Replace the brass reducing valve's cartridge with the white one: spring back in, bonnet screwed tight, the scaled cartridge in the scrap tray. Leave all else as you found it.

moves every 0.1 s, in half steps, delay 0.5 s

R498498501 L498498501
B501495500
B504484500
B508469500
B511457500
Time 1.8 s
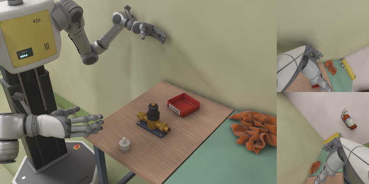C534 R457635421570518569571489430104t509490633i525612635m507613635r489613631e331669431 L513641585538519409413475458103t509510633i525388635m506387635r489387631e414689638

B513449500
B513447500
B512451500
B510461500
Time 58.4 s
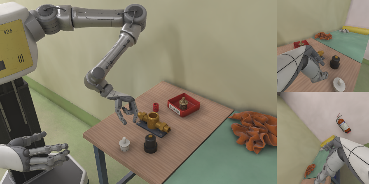C534 R438635391570518569571489430104t509490633i525612635m507613635r489613631e311669400 L479695478520580444405501468013t515470634i516429636m507453580r489457571e491610555

hold
hold
hold
hold
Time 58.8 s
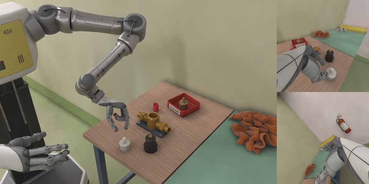C534 R438635391570518569571489430104t509490633i525612635m507613635r489613631e311669400 L475696475520580444405501467013t515470634i516429636m507453580r489457571e490615549

hold
L504504490
L509512479498500501500
L510520472
L509524470
L509524475
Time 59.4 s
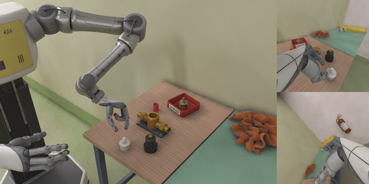C534 R438635391570518569571489430104t509490633i525612635m507613635r489613631e311669400 L475696475520580444405500468013t515470634i516429636m507453580r489457571e490614549

L505518481e497508477
L503510490
hold
hold
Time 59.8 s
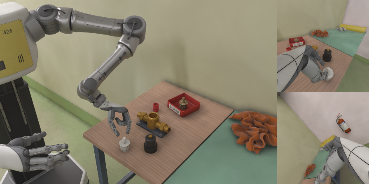C534 R438635391570518569571489430104t509490633i525612635m507613635r489613631e311669400 L478701469519580443405500467013t515470634i516429636m507453580r489457571e489617545

hold
hold
L498498501
hold
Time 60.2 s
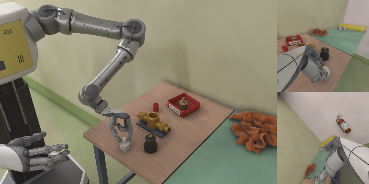C534 R438635391570518569571489430104t509490633i525612635m507613635r489613631e311669400 L479703466519580443405500468013t515470634i516429636m507453580r489457571e489619543

hold
Lt500498501i500504500
L496498502t501495501i501505500
Lt501492501i500506500
Lt501495500i501506500
Lt501494500i500505500
Lt501492498i501508498
Lt502479492i503519492m500500497r500500497
Lt504470486i506528486
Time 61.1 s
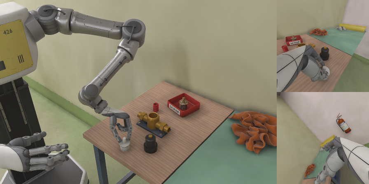C534 R438635391570518569571489430104t509490633i525612635m507613635r489613631e311669400 L478703466519580443405500468006t516466635i517434636m507453580r489457571e489619542

L498490501t503475489i505524489m500500496r500500497
L501470502t503473489i505526488m500500497r500500497
L504444505500498500500t503473489m500500497r500500497
L506418510500496500500t502480493i504520492m500500497r500500497
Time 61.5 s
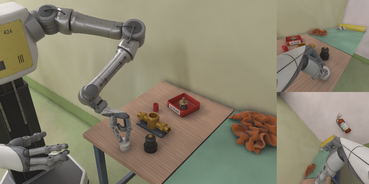C534 R438635391570518569571489430104t509490633i525612635m507613635r489613631e311669400 L478703466519580443405500468000t517462634i517437635m507453578r489457570e489619542

L515408522500494500500t502479493m500500497r500499497
L530418537500490500500t502477492i503522491m500500497r500499497
L546442555500484500500t502475490i502524489m500500497r500499497
L558466569500480500500t503474489i504526488m500500497r500499497
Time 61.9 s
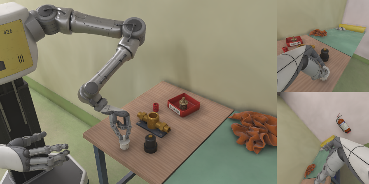C534 R438635391570518569571489430104t509490633i525612635m507613635r489613631e311669400 L479695467520580443406500467000t517461634i517438635m507453575r489457566e490615544

L566484577500478500500t503475490i505525489m500500497
L570494582500476500500t502477491i503523490m500499498r500499499
L569500580500476500500t502478491m500499498r500498499e489480563
L565504575499476498500t502478492i504522491e490482554
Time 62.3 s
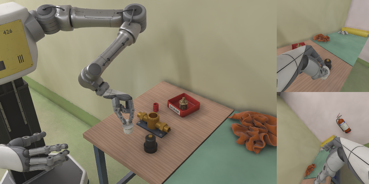C534 R437635391570518569571489430104t509490633i525612635m507613635r489613631e311669400 L486680474524580445408500460000t517461634i517437635m507453571r489456563e491602554

L550508559499482498500t502479492
L530514537502488499500t501486495i498516494
L512514519t502488496i497514495
L502506506t502492497i497510496
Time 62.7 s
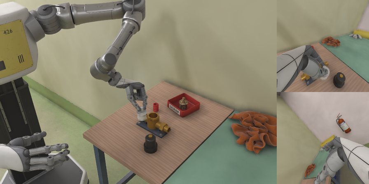C534 R438635391570518569571489430104t509490633i525612635m507613635r489613631e311669400 L501679491533580450417499445000t517461634i520437636m507452568r489454561e489597571

hold
Li501510497
Lt503488496i502511496
L497504499t503484495i503514495
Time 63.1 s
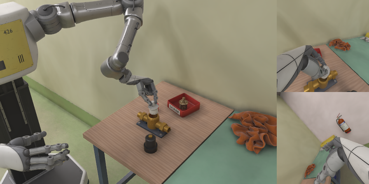C534 R438635391570518569571489430104t509490633i525612635m507613635r489613631e311669400 L509682501538580453422500437001t517461634i518437636m507452567r489453560e488596576

L497512499501498502500
L497518499i502515494
L497518499
L497516499
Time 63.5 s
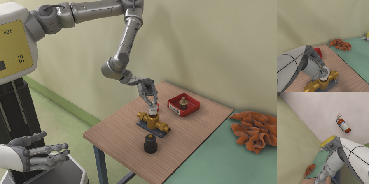C534 R438635391570518569571489430104t509490633i525612635m507613635r489613631e311669400 L509682501538580453422500437001t516462634i517437636m507452567r489453560e488596577

L498514501
L498514501t503481494i503519493
Lt504478492i504523491
L496512502t504476490i505527488
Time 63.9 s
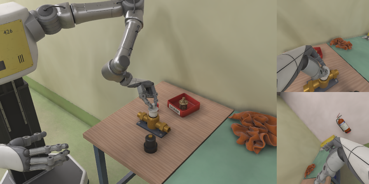C534 R438635391570518569571489430104t509490633i525612635m507613635r489613631e311669400 L509686500537580454423499436001t517462634i517437635m507452567r489453560e488599575

Lt504474489i504531485
Lt504472488i503533484
Lt502485495i502517494
L496504502t500499500i502500500
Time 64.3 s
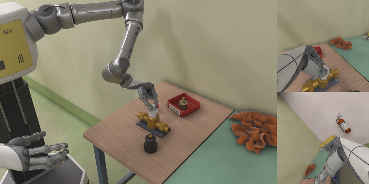C534 R437635391570518569571489430104t509490633i525612635m507613635r489613631e312669400 L509687500538580454423500436000t517459633i519436636m507452567r489453560e488600574

Lt500500499i502499500
Lt500501500i501499500
hold
Lt500501500i500499500
Lt499503500i500497500
Li501496500
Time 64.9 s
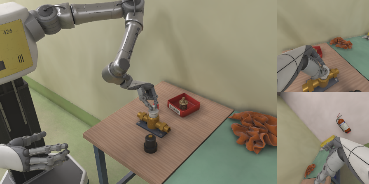C534 R437635391570518569571489430104t509490633i525612635m507613635r489613631e312669400 L509688500538580454423500436001t517461634i520435636m507452567r489453560e488600574

Lt500503500i500498500m500500501r500501501
Li498500500m500501506r500502505
L498502501498500501500t500502500r500503507
L499508503494502502500i498500499m500500506r500503507
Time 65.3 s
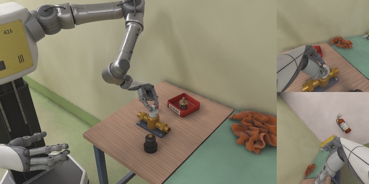C534 R438635391570518569571489430104t509490633i525612635m507613635r489613631e311669400 L509688500537581454423499436005t516463634i520432636m507452567r489453560e488600574

L499514503494500502500m500500507r500501506
L497522503t500502501i499500500
L499530503m500501504
L501534502t500495499i499504499
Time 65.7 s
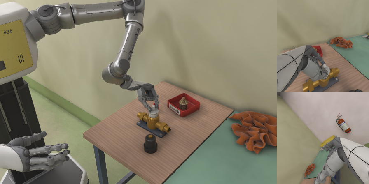C534 R438635391570518569571489430104t509490633i525612635m507613635r489613631e311669400 L509689500537580454423499436007t516466634i518431636m507453572r489455564e488600574

L499532503501502502500t501487496i500512496m500500498r500500498
L497528503498500505500t501486496i501512496m500500496r500500497
L498524505495500509500t500491498i500505499r500500497
L500520504494500511500t500494499i500503500m500500497r500500497
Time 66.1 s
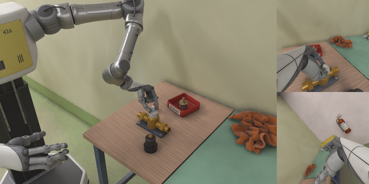C534 R437635391570518569571489430104t509490633i525612635m507613635r489613631e312669400 L509692500537579451423497437008t516467634i518433635m507453579r489456570e488602575

L498518505493500509500t500496499i500501500m500500497r500500497
L494518507t500497499i499499500m500500497r500500497
Lt500498500i499497501m500500497r500499498
Lt500499500i498496501m500499499
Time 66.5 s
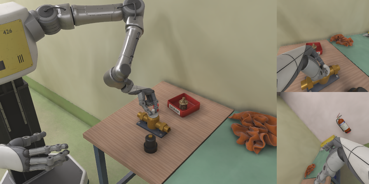C534 R437635391570518569571489430104t509490633i525612635m507613635r489613631e312669400 L509695500534579449423493437001t516463633i518437634m507453576r489456568e488604575

Lm500500501r500500501
Lm500500503r500500503
L493518505502500506500t500501500i498495502m500500503
Lm500500503r500500503
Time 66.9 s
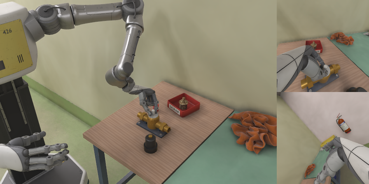C534 R437635391570518569571489430104t509490633i525612635m507613635r489613631e312669400 L509696501532578446423489437002t516464633i519438633m507453572r489456564e488603577

hold
L493508505i499497501r500500501
L493490505t500499500i500499500m500500499r500500499
L495466504t500499500
L496444502500500500500t500501500i500500499e496466510
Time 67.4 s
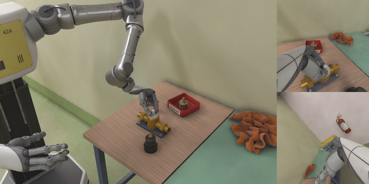C534 R437635391570518569571489430104t509490633i525612635m507613635r489613631e312669400 L509696501532578447423488437003t516465634i519438633m507453575r489456567e488603578

L494444517501496497500i500499500m500500499e493464516
L492458540503490497500t499505500i499495501m500500501r500500501e491472521
L490474567507484495500t499508500i499489502m500500502r500501503
L488488591508478493500t498509500i498488501m500501503
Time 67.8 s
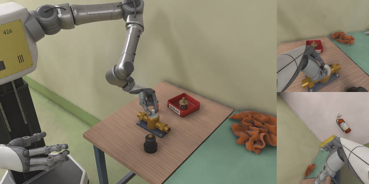C534 R438636391570518569571489430104t509490633i525612635m507613635r489613631e312669400 L509694502531579447423488437004t516465634i518437634m507453576r489456567e487601579

L487504600508474493500i499492501m499500502r500501503
L488520598508476493500i499496500m499500503r500500502
L488544583506482493500
L491566562505488496500i499499500
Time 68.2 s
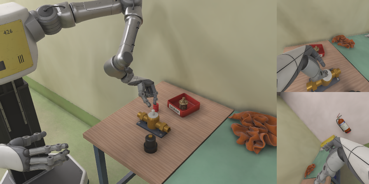C534 R437635391570518569571489430104t509490633i525612635m507613635r489613631e311669400 L508684507535579450426490433008t516468634i518434634m507453575r489456567e485594585

L494570543504494498500
L495558526
L495536513
L496514506
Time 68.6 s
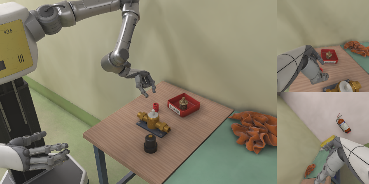C534 R438635391570518569571489430104t509490633i525612635m507613635r489613631e312669400 L506687529546580461438497421020t514475634i517424635m506453579r489457571e482595592

L496500502
hold
hold
hold
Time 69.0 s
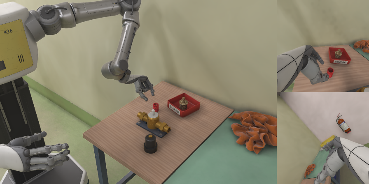C534 R438635391570518569571489430104t509490633i525612635m507613635r489613631e312669400 L506700537548580464441500419021t514476634i516423635m506453580r489457571e483603591

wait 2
L509506494e507504484
L519514488
L526520483
L523524482502500499500
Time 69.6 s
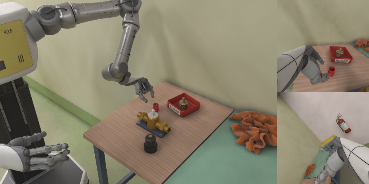C534 R438635391570518569571489430104t509490633i525612635m507613635r489613631e312669400 L505701537548580464441500419021t514476634i516423635m506453580r489457571e483603591

L520524485
L516520487
hold
L501500497
